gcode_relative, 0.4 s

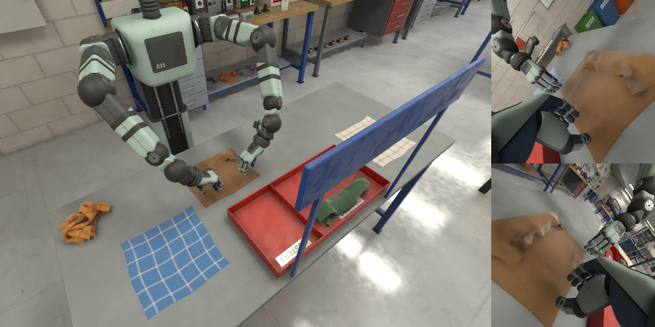R 543 -97 51, -1 0 -100, -1 100 0, 30, tips 13 18 104, 17 61 106, 3 61 105, -10 61 102. L 538 81 52, 0 0 -100, -2 100 0, 30, tips 13 -18 105, 18 -61 105, 4 -61 105, -11 -61 102. Base. Camera 1086 -309 770, -57 40 -72, 58 82 -1

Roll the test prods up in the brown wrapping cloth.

T1 G91 G1 X14.8 Y0.9 Z-21.5 A-0.1 B-0.3 C0.0 S30.2
T2 G91 G1 X12.9 Y1.3 Z-21.5 A0.0 B0.0 C0.0 S30.7
